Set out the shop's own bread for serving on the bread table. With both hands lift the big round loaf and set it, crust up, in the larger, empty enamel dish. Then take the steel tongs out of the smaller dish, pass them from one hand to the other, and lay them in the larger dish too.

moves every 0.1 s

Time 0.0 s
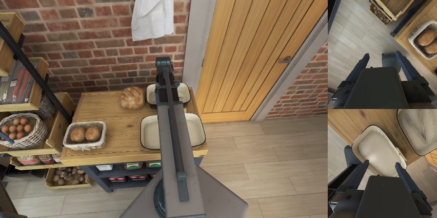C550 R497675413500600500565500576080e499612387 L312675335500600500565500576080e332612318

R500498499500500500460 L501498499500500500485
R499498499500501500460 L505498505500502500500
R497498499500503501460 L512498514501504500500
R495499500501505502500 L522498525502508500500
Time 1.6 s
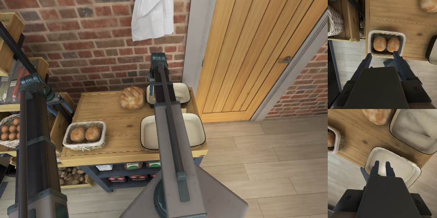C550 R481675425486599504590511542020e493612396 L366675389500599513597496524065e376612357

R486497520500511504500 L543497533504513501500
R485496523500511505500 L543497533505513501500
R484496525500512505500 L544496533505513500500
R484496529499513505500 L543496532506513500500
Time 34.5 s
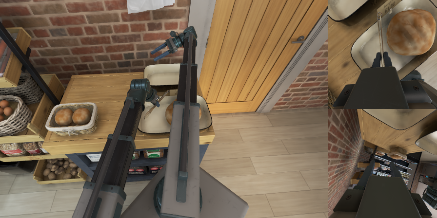C550 R480641469413545479534523409045e531611456 L488669398522590538587500450010e471611348

R500526498e499523500 L500527498e503523504
R500525499e499522500 L500526499e503522504
R500523499e500522501 L500525499e502522503
R500522499e500522501 L500524499e501522501
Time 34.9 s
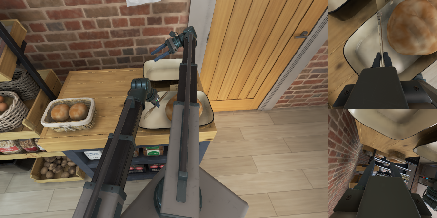C550 R480642469414547479534523409045e530611456 L488669398522590537587500450010e471611349

R500522498e500522500 L500525499e501522501
R500522498e500522500 L500525499e501522501
R500522498e500522500 L500525499e501522501
R500522499e500522501 L500524498e501522501
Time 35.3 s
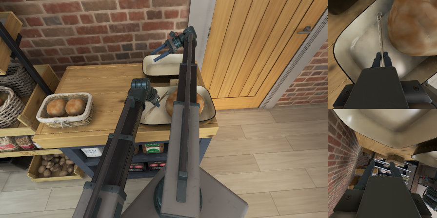C550 R480642469414547479534523409045e530611456 L488669398522590537587500450010e471611349

R500522499e500522501 L500524498e501522500
R500518499e501522501 L500521499e500522499
R500513498e502519501 L500515499e499519498
Re502510501 L499507499e500510499
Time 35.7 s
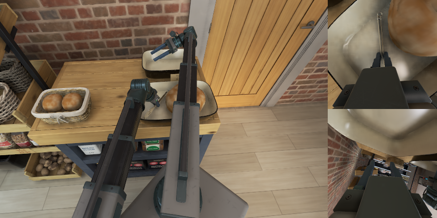C550 R480641469413545479534523409045e530612456 L488669398522590539587500450010e471612348

R500499499
L500497498
hold
hold
L500499499500500500520
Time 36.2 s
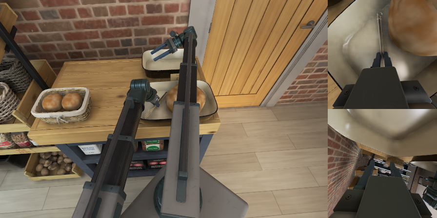C550 R480641469413545479534523409045e531612456 L488669398522590539587500450010e471612348

hold
hold
hold
hold
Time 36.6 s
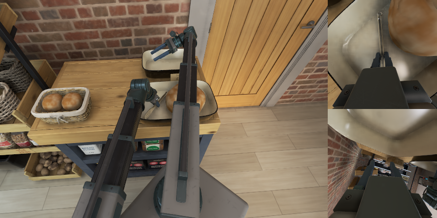C550 R480641469413545479534523409045e531612456 L488669398522590538587500450020e471612348

hold
L500498499500500500518
hold
hold
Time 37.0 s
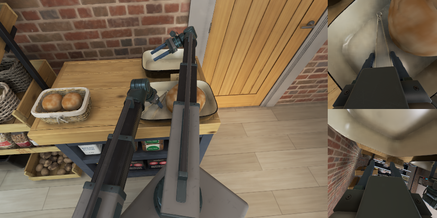C550 R480641469413545479534523409045e531612456 L488669398522590538587500450049e471612348

hold
L500498498500500500520
hold
L500498499
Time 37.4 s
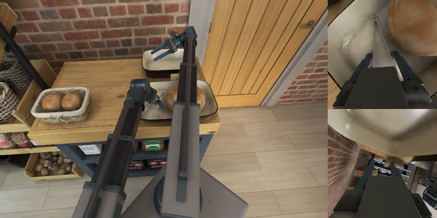C550 R480641469413545479534523409045e531612457 L488669398522590538587500450069e471612348

hold
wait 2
R500497498
R500493498e501496500 L500494499e501496500
R500486498e501489500 L500487499e501489500
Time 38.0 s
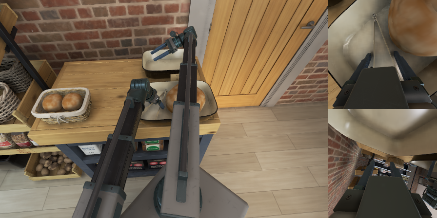C550 R480641469413545479534523409045e531613456 L488669398522590538587500450069e471613348

R500479499e501482501 L500480498e501482500
R500474499e502479501 L500474498e500479498
R500469499e502478501 L500470499e499478496
R500468498e503478501 L500469499e499478496
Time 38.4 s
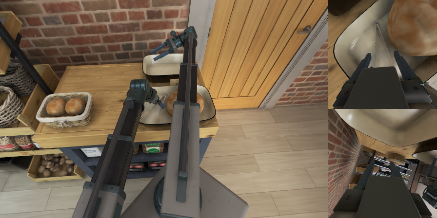C550 R480640469412544479533523409045e531614456 L488668398523589539587500450069e471614348

R501472498e502478501 L500471499e500478498
R500473499e501478501 L500471499e501478499
R500472499e501478501 L500471499e501478499
R500472499e501478501 L500471499e500478499
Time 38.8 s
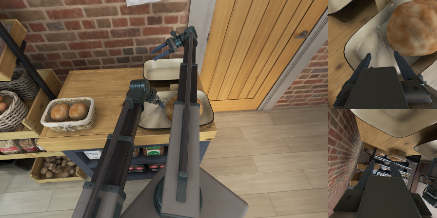C550 R480640469412543479533523409045e531612457 L488668398523589540587500450069e470612347

R500473498e501478500 L500471499e501478499
R500473498e501478500 L500471499e501478499
R500474498e500478500 L500472498e501478500
R500474499e500478501 L500473498e501478500
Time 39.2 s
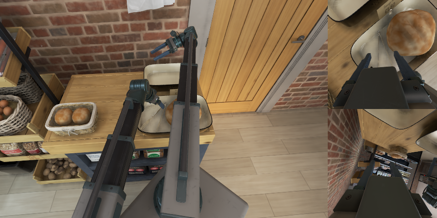C550 R480640469413544479533523409045e531613456 L488668398523589539587500450069e470613347

R500478499e499478501 L500477499e502478503
R500484499e499483500 L500483499e503483503
L500491499
hold
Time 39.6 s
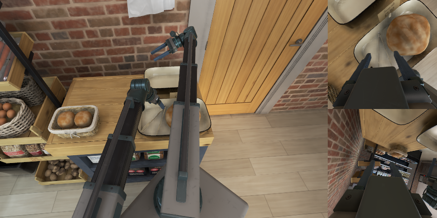C550 R480641469413545479534523409045e531612456 L488669398522590538587500450069e471612348

hold
R500497498
hold
hold
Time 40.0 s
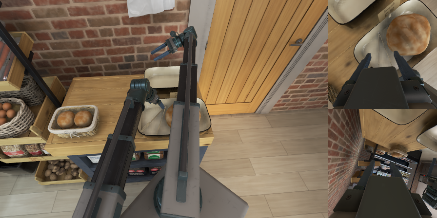C550 R480641469413545479534523409045e531612456 L488669398522590538587500450069e471612348

hold
hold
hold
hold
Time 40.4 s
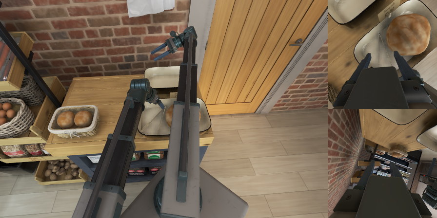C550 R480641469413545479534523409045e531612456 L488669398522590538587500450069e471612348

done
